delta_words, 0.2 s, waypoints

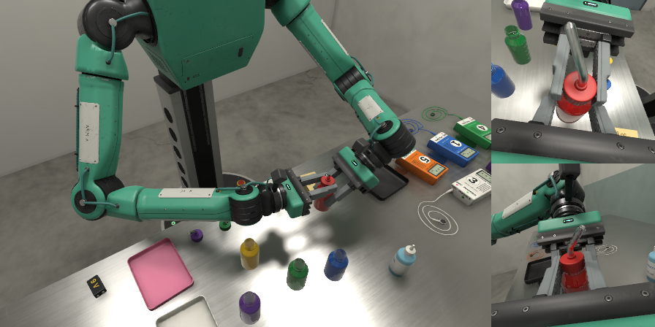R 184 558 492, 94 3 33, 33 0 -94, 31. L 182 599 491, -72 64 -26, -33 0 94, 43. Camera 711, -2 70 71, 100 2 0

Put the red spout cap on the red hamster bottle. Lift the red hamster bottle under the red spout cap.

R right 0 tipaway 0 open 40 L down 1 tipaway 0 close 10
